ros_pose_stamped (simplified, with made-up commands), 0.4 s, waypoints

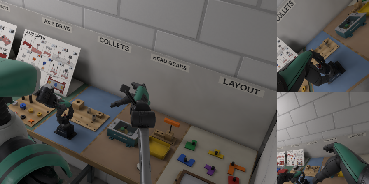R 431 -43 483, -4 85 -52, 94 21 27, 96, tips 15 -12 123, 21 106 124, 4 106 125, -13 107 122, -28 104 102. L 404 362 96, 0 0 -100, -96 -28 0, 43, tips 16 -18 124, 23 -76 126, 6 -76 125, -10 -40 66, -22 -39 59. Base. Camera -178 -760 1148, 57 60 -57, 77 -63 10
right_pose: {position: {x: 0.4313, y: -0.0427, z: 0.4829}, orientation: {x: -0.492, y: -0.721, z: -0.389, w: 0.294}}
right_gripper: {position: 0.0960}
right_thumb: {thumb_x: 0.0149, thumb_y: -0.0121, thumb_z: 0.1231}
right_index: {index_x: 0.0211, index_y: 0.1057, index_z: 0.1242}
right_middle: {middle_x: 0.0039, middle_y: 0.1063, middle_z: 0.1253}
right_ring: {ring_x: -0.0125, ring_y: 0.1067, ring_z: 0.1216}
right_little: {little_x: -0.0281, little_y: 0.1044, little_z: 0.1022}
left_pose: {position: {x: 0.4039, y: 0.3618, z: 0.0958}, orientation: {x: -0.800, y: 0.601, z: -0.001, w: 0.002}}
left_gripper: {position: 0.0432}
left_thumb: {thumb_x: 0.0155, thumb_y: -0.0177, thumb_z: 0.1241}
left_index: {index_x: 0.0234, index_y: -0.0759, index_z: 0.1259}
left_middle: {middle_x: 0.0059, middle_y: -0.0758, middle_z: 0.1254}
left_ring: {ring_x: -0.0096, ring_y: -0.0399, ring_z: 0.0661}
left_little: {little_x: -0.0215, little_y: -0.0386, little_z: 0.0595}
base: {forward: 0.0000, left: 0.0000, turn_left: 0.000}

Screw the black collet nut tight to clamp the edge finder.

right_pose: {position: {x: 0.4315, y: -0.0428, z: 0.4828}, orientation: {x: -0.492, y: -0.721, z: -0.389, w: 0.294}}
right_thumb: {thumb_x: 0.0149, thumb_y: -0.0120, thumb_z: 0.1231}
left_pose: {position: {x: 0.4045, y: 0.3618, z: 0.0957}, orientation: {x: -0.977, y: 0.215, z: -0.001, w: 0.004}}
left_gripper: {position: 0.0431}
left_thumb: {thumb_x: 0.0154, thumb_y: -0.0176, thumb_z: 0.1245}
left_index: {index_x: 0.0234, index_y: -0.0758, index_z: 0.1259}
left_middle: {middle_x: 0.0058, middle_y: -0.0764, middle_z: 0.1253}
left_ring: {ring_x: -0.0096, ring_y: -0.0399, ring_z: 0.0662}
left_little: {little_x: -0.0214, little_y: -0.0386, little_z: 0.0596}
base: {forward: -0.0001, left: 0.0000, turn_left: 0.000}
